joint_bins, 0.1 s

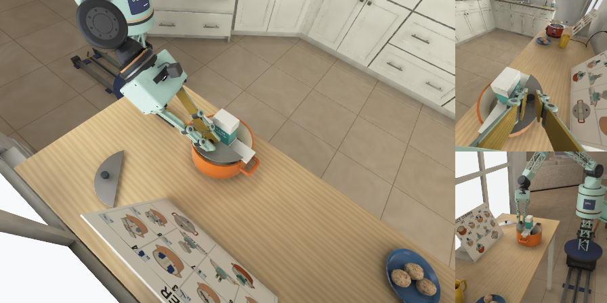R joints 36 56 84 79 34 62, 992 -461 1023, 69 18 -70, 26 -97 0, 20. Torso joints 235. Base. Camera 1190 -725 1539, -23 45 -86, 78 61 12

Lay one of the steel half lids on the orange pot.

128 128 128 128 128 128 0 128 128 128 128
